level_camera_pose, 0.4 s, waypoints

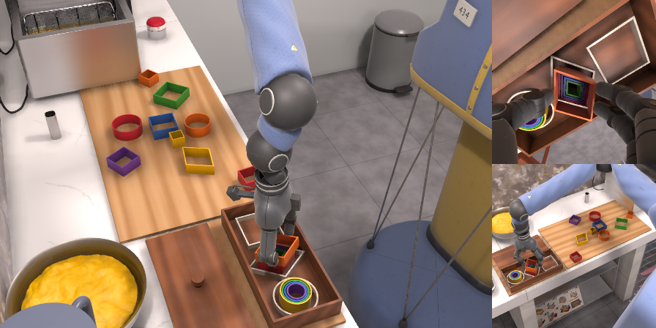R 65 874 743, 9 99 8, 27 -10 96, 53, tips 0 -38 176, 15 38 178, -15 38 178. Base. Camera 958, 0 67 75, 100 0 0
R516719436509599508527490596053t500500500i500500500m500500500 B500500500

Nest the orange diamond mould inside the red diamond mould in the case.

R517723436499600504529496596039t500504499i500497500m500497500
